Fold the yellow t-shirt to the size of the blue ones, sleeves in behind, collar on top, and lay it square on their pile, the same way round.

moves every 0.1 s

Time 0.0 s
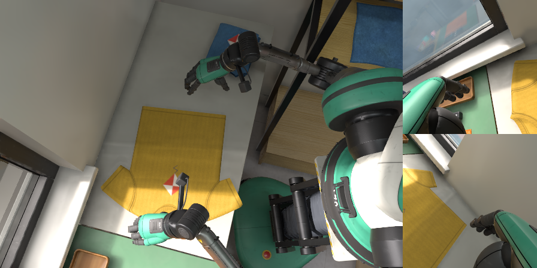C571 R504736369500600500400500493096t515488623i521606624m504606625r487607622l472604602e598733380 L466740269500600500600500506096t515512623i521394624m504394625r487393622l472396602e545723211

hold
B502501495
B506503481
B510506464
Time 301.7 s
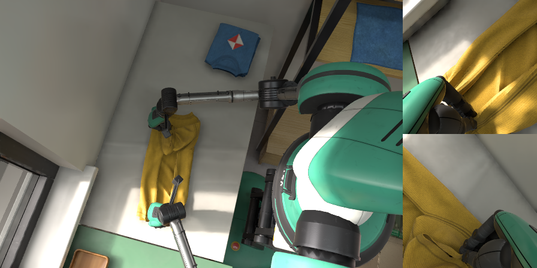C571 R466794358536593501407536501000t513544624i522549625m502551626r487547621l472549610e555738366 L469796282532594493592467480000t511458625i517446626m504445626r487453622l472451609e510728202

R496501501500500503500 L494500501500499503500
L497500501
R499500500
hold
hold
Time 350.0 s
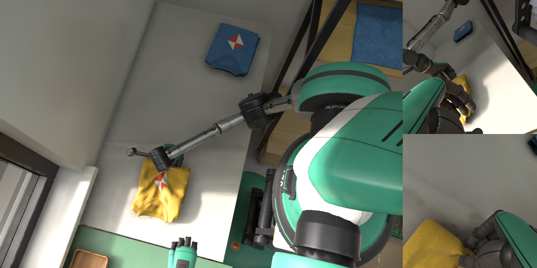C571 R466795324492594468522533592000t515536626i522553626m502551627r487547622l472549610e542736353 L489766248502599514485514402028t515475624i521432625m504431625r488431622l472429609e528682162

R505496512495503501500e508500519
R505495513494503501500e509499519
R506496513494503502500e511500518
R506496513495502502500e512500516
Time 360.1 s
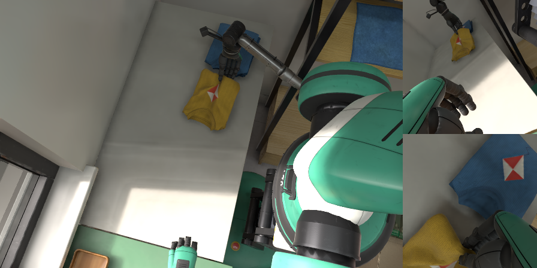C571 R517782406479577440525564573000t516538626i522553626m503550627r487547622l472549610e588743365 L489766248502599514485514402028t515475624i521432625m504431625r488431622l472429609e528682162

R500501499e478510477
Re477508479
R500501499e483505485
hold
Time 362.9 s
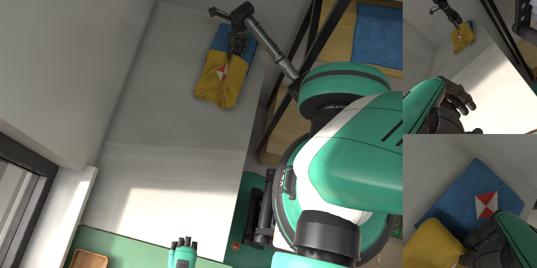C571 R526782431483583447525556579000t516538626i522553626m503550627r487547622l472549610e583741372 L489766248502599514485514402028t515475624i521432625m504431625r488431622l472429609e528682162

R504500510502500499500
R504501510502500499500
R503501509
R502500507501500500500
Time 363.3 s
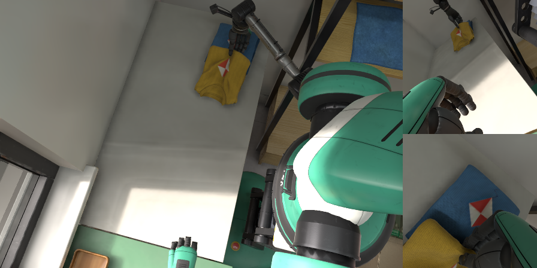C571 R528783435484584449526554580000t516538626i522553626m503550627r487547622l472549610e583740374 L489766248502599514485514402028t515475624i521432625m504431625r488431622l472429609e528682162

R502500504
R501499502501500500500
hold
hold
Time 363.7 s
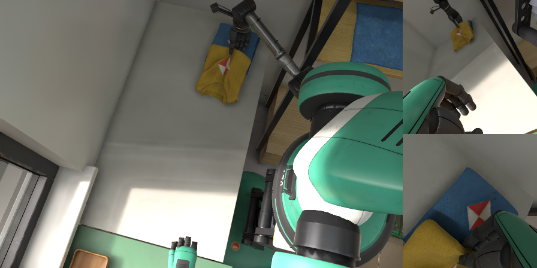C571 R528782436484585450526553581000t516538626i522553626m503550627r487547622l472549610e583739374 L489766248502599514485514402028t515475624i521432625m504431625r488431622l472429609e528682162

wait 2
R500500500
hold
Re489504493
R500500500e478507486
R500501499e475506485
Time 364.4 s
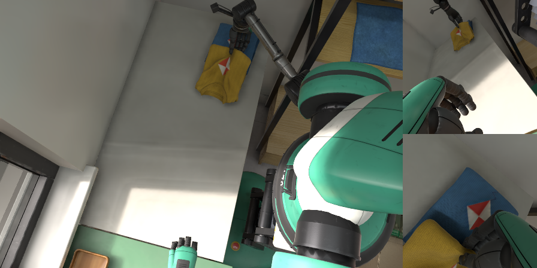C571 R528782436483585450526553581000t516538626i522553626m503550627r487547622l472549610e578741371 L489766248502599514485514402028t515475624i521432625m504431625r488431622l472429609e528682162

R500501499e481504489
Re490502495
hold
hold
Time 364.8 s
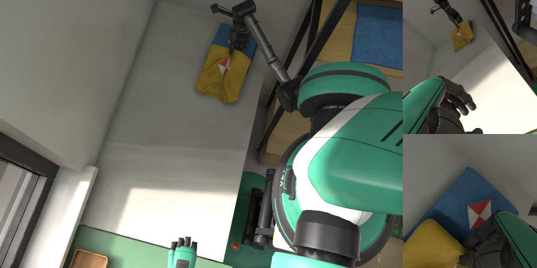C571 R528783436483585450526553581000t516538626i522553626m503550627r487547622l472549610e573742368 L489766248502599514485514402028t515475624i521432625m504431625r488431622l472429609e528682162

hold
hold
hold
hold
R501500503
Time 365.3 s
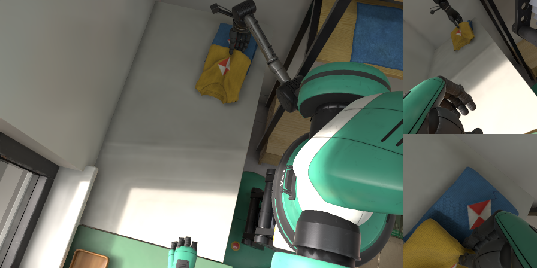C571 R528783436484585450526553581000t516538626i522553626m503550627r487547622l472549610e573742368 L489766248502599514485514402028t515475624i521432625m504431625r488431622l472429609e528682162

R502500506501500499500
R502500507502500499500
R503500508502501499500
R503500509502501499500
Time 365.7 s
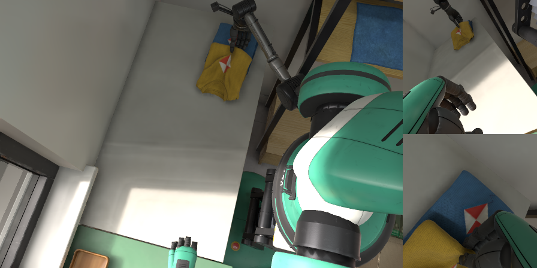C571 R529783439484586452527551582000t516538626i522553626m503550627r487547622l472549610e573741370 L489766248502599514485514402028t515475624i521432625m504431625r488431622l472429609e528682162

R503500510503500500500
R503501510503500500500
R504501511503501499500
R504501511503501499500
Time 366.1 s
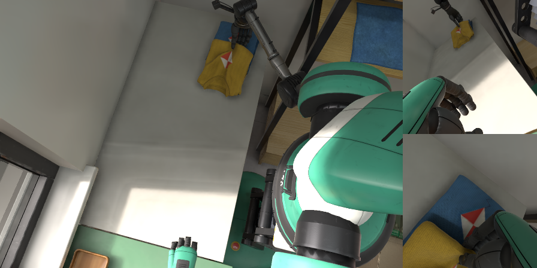C571 R531784444485588456528547584000t516538626i522553626m503550627r487547622l472549610e574741371 L489766248502599514485514402028t515475624i521432625m504431625r488431622l472429609e528682162

R503501511503500499500
R504501511503500499500
R504501512503501499500
R504501512503501499500
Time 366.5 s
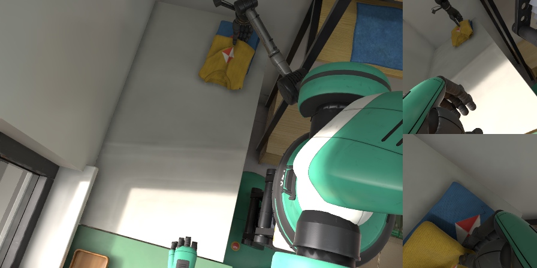C571 R532784449486590459529543585000t516538626i522553626m503550627r487547622l472549610e574739373 L489766248502599514485514402028t515475624i521432625m504431625r488431622l472429609e528682162

R504501512503500499500
R504501512503500499500
R504501511503501499500
R503501511503501499500
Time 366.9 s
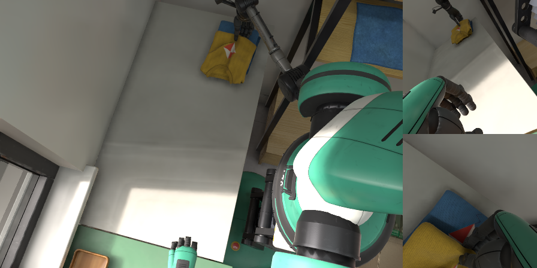C571 R534785454487592463531539587000t516538626i522553626m503550627r487547622l472549610e574738376 L489766248502599514485514402028t515475624i521432625m504431625r488431622l472429609e528682162

R503502510503501499500
R503501510503500499500
R504501510503500499500
R503501509
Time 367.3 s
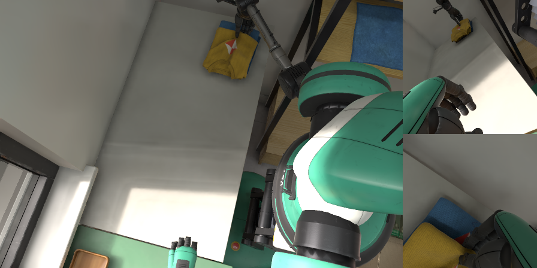C571 R536786459489594467531535588000t516538626i522553626m503550627r487547622l472549610e574737378 L489766248502599514485514402028t515475624i521432625m504431625r488431622l472429609e528682162

R503501508502501500500
R502501507502501500500
R502501506502500499500
R501500504
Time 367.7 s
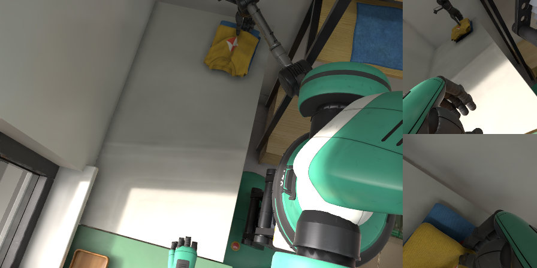C571 R537786462489594469532533589000t516538626i522553626m503550627r487547622l472549610e574736379 L489766248502599514485514402028t515475624i521432625m504431625r488431622l472429609e528682162

hold
hold
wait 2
R501501501
R501501502501500500500
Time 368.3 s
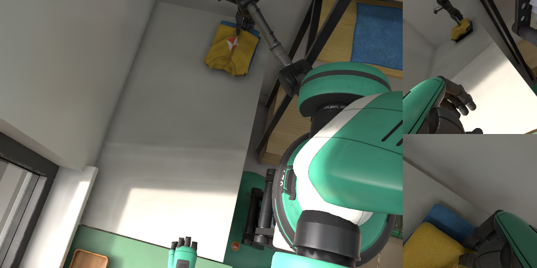C571 R537787462489595469532532589000t516538626i522553626m503550627r487547622l472549610e574736379 L489766248502599514485514402028t515475624i521432625m504431625r488431622l472429609e528682162

R501501503502500500500
R501502503
R502503503502500499500
R502502504
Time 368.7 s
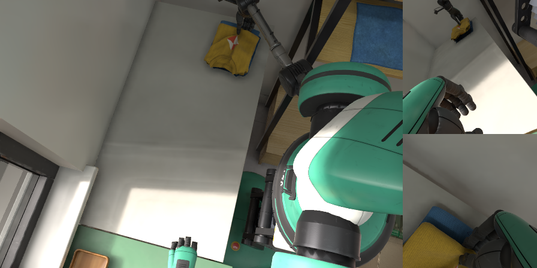C571 R537787464490596472532530590000t516538626i522553626m503550627r487547622l472549610e574736379 L489766248502599514485514402028t515475624i521432625m504431625r488431622l472429609e528682162

R502502504502500499500
R501502504
R501503504502500499500
R502502504
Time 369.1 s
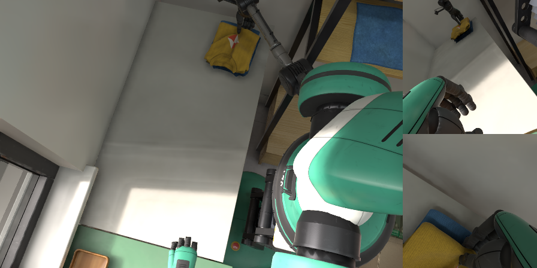C571 R538788465491596474533527591000t516538626i522553627m503550627r487547622l472549610e575735380 L489766248502599514485514402028t515475624i521432625m504431625r488431622l472429609e528682162

R502503503
R501503503501500500500
hold
hold
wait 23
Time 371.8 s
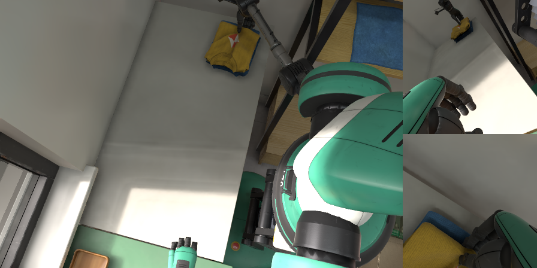C571 R538788466491597475533526591000t516538626i522553627m503549627r487547622l472549610e575735380 L489766248502599514485514402028t515475624i521432625m504431625r488431622l472429609e528682162

R501502501501500499500t502527489i498485494m502492496r500501500l500501500
R501501501502500499500t501513494i499496497m501502498r500509501l497508501
R501500501502500499500t500493498i499514500m501514500r499523502l498521501
R501500502502500499500t499481499i499515499m501522499r500521500l500523500
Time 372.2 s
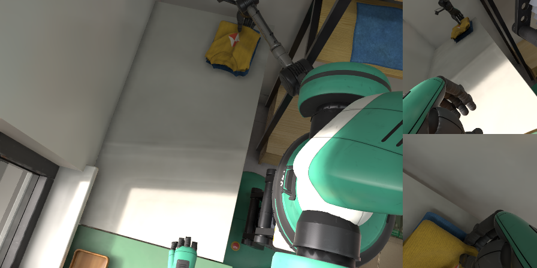C571 R539788467492597478533523591009t516536624i521561626m504559626r486563624l470563611e575736380 L489766248502599514485514402028t515475624i521432625m504431625r488431622l472429609e528682162

R500499502503500499500t499477500i499520499m501519499r501519499
R500499501t499485500i500515499m500513499r501509498l501508499
R501499501502500500500t500495500i500511499r500505499l502505499
R501498501502501499500m500502500
